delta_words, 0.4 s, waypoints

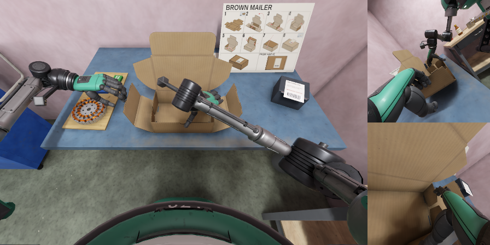R 61 448 343, 1 100 2, 63 -2 78, 96, tips 15 -37 105, 21 130 107, 4 130 108, -13 131 104, -30 124 84. L -250 409 369, 52 85 1, -85 52 -3, 47, tips 15 -16 124, 21 -78 125, 4 -78 125, -12 -78 122, -28 -80 109. Base. Head 0 52. Camera 1334, 0 83 56, 100 0 0

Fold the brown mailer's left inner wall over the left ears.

R down 5 tipnear 1t504501501i498495503m501500500r500501501l500501499 L right 3 down 31 near 1 tipright 7t500500500r500500500l500500500 B500500500
